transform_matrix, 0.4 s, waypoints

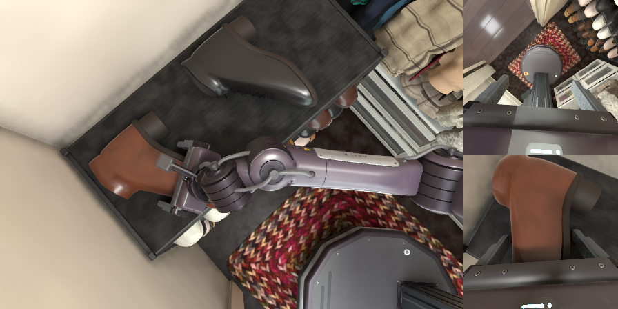R 630 -344 968, 52 -12 -85, -23 -97 0, 110. L 295 34 1169, 0 0 -100, 0 -100 0, 110. Camera 508 -280 1912, 1 -12 -99, -100 -7 -1
right matrix: 0.824 -0.230 0.517 0.630 -0.197 -0.973 -0.119 -0.344 0.531 -0.004 -0.847 0.968; gripper: 0.110
left matrix: 1.000 0.001 -0.002 0.295 0.001 -1.000 0.003 0.034 -0.002 -0.003 -1.000 1.169; gripper: 0.110

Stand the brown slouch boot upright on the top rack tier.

right matrix: 0.822 -0.238 0.518 0.630 -0.199 -0.971 -0.131 -0.344 0.534 0.004 -0.845 0.968; gripper: 0.070
left matrix: 1.000 0.001 -0.001 0.295 0.001 -1.000 0.002 0.034 -0.001 -0.002 -1.000 1.169
